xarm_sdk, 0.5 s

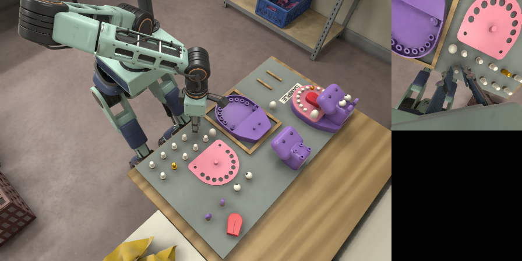R 370 -44 55, 0 0 -100, 64 -77 0, 26. Base. Camera 741 -418 865, -38 38 -85, 70 71 0
arm.set_servo_cartesian([370.3, -44.3, 54.8, -179.9, 0.0, 39.4])
arm.set_gripper_position(162)
base.move(0.0, 0.0, 0.0)

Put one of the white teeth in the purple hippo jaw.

arm.set_servo_cartesian([369.9, -42.3, 49.2, -179.9, 0.0, 39.4])
arm.set_gripper_position(2)
base.move(-0.1, -0.1, 0.0)
